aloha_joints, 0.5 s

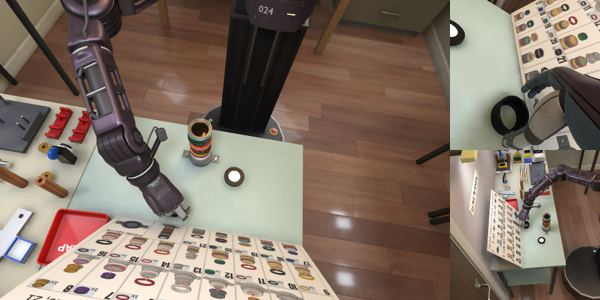R joints 82 45 -104 76 112 -37 -38, 575 -170 43, 0 0 -100, 58 82 0, 63, tips 12 1 105, 20 77 106, 6 77 105, -8 34 55, -18 32 50. Torso joints 664. Base. Camera 712 -69 621, -46 0 -89, -16 98 8
[1.430, 0.780, -1.820, 1.320, 1.963, -0.641, -0.657, 0.79, 0.012, 0.001, 0.105, 0.020, 0.077, 0.106, 0.006, 0.077, 0.105, -0.008, 0.034, 0.055, -0.018, 0.032, 0.050, 0.664, 0.000, 0.000, 0.000]

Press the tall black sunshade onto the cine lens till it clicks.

[1.387, 0.766, -1.808, 1.291, 1.963, -0.620, -0.685, 0.79, 0.012, 0.001, 0.105, 0.020, 0.077, 0.106, 0.006, 0.077, 0.105, -0.009, 0.034, 0.055, -0.017, 0.032, 0.049, 0.664, 0.000, 0.000, 0.000]
